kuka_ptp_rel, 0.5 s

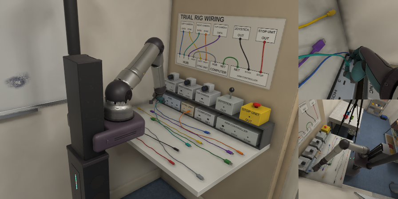R joints -21 62 8 83 -41 -21 -38, 649 343 54, 69 0 -72, 1 100 0, 5, tips 18 32 108, 18 58 110, 7 45 63, -10 43 56, -22 42 50. Torso joints 723. Base. Camera -447 -806 683, 60 71 -36, 77 -64 4

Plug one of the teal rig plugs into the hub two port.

PTP_REL {A1 1.05, A2 1.97, A3 1.07, A4 -2.77, A5 -2.39, A6 0.97, A7 1.09}
GRIP(0.0)
SET_thumb({thumb_x -3.1, thumb_y -13.5, thumb_z 8.3})
SET_index({index_x -3.5, index_y 10.2, index_z 11.1})
SET_middle({middle_x 0.0, middle_y 0.9, middle_z -2.0})
SET_ring({ring_x 0.5, ring_y 1.4, ring_z -0.7})
